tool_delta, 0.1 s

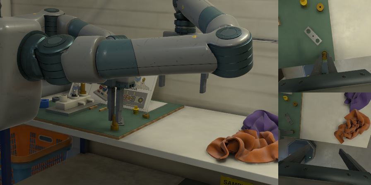R 143 275 1298, 0 100 0, 86 0 -51, 128. L -70 436 1461, 0 100 0, 86 0 -51, 18. Base. Camera 495, 1 23 97, 100 -4 0

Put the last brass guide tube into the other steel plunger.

R500500500500500500500 L510478472500500500482 B500500500
